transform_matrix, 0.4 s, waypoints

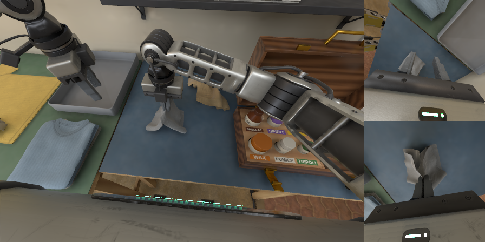R 403 85 99, -1 0 -100, -5 -100 0, 3. L 371 270 200, 2 -6 -100, 92 40 0, 45. Base. Head 5 58. Camera 109 6 486, 53 5 -85, 9 -100 0
right matrix: 0.999 -0.052 -0.008 0.403 -0.052 -0.999 -0.002 0.085 -0.008 0.002 -1.000 0.099; gripper: 0.003
left matrix: -0.397 0.917 0.024 0.371 0.915 0.398 -0.063 0.270 -0.068 -0.003 -0.998 0.200; gripper: 0.045
base: 0.000 0.000 0.000
head: 0.087 1.011

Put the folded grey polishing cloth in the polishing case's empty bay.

right matrix: 0.999 0.038 -0.012 0.383 0.038 -0.999 -0.009 0.039 -0.012 0.009 -1.000 0.168; gripper: 0.005
left matrix: -0.397 0.917 0.024 0.371 0.915 0.398 -0.063 0.270 -0.067 -0.003 -0.998 0.200
